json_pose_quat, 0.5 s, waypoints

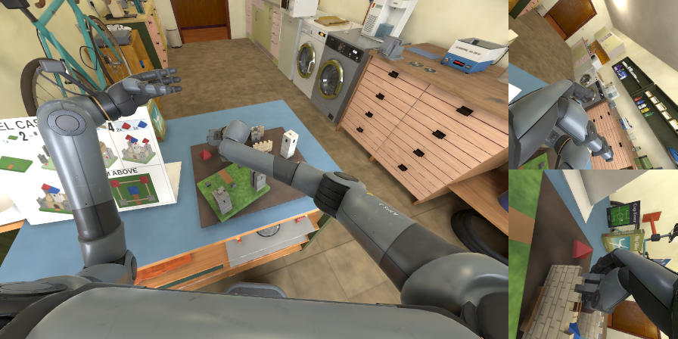R 684 183 67, 64 -4 -77, 7 100 0, 35, tips 17 22 123, 26 73 125, 6 74 124, -13 40 64. L 548 240 394, 27 -96 3, -95 -26 15, 96, tips 17 13 122, 29 -106 123, 6 -107 125, -18 -107 121. Base. Head 3 52. Camera 126 4 591, 62 4 -78, 6 -100 0
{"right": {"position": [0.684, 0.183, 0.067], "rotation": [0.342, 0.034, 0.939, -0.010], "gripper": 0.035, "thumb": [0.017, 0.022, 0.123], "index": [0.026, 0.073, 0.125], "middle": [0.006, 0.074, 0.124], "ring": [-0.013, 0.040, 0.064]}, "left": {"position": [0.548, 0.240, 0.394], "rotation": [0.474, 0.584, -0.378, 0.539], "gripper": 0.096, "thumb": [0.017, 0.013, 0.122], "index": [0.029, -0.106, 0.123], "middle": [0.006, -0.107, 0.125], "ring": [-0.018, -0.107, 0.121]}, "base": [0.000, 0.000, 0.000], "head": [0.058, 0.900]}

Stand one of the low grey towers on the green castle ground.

{"right": {"position": [0.683, 0.182, 0.087], "rotation": [0.342, 0.002, 0.940, 0.001], "gripper": 0.020, "thumb": [0.019, 0.045, 0.117], "index": [0.025, 0.060, 0.122], "middle": [0.006, 0.062, 0.121], "ring": [-0.013, 0.040, 0.059]}, "base": [0.000, 0.000, 0.001]}
